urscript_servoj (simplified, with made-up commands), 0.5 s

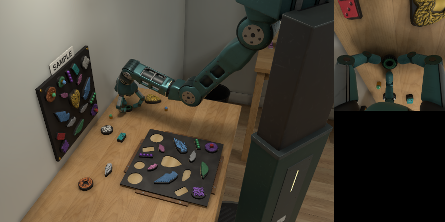R joints -30 28 74 -20 -67 -149, 546 227 10, 0 0 -100, -100 -2 0, 43, tips 0 -30 137, 25 15 137, -26 15 136. Torso joints 670. Base. Camera -556 720 906, 67 -42 -61, -54 -84 0
servoj([-0.5182, 0.4919, 1.2903, -0.3413, -1.1731, -2.6053])
rq_move(181)
set_thumb([0.000, -0.030, 0.137])
set_index([0.025, 0.015, 0.137])
set_middle([-0.026, 0.015, 0.136])
set_torso([0.670])
set_base([0.000, 0.000, 0.0000])

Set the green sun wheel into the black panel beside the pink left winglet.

servoj([-0.5186, 0.4895, 1.2703, -0.3455, -1.1501, -2.5961])
rq_move(200)
set_thumb([0.000, -0.024, 0.137])
set_index([0.020, 0.012, 0.137])
set_middle([-0.022, 0.013, 0.137])
set_base([0.000, 0.000, 0.0004])
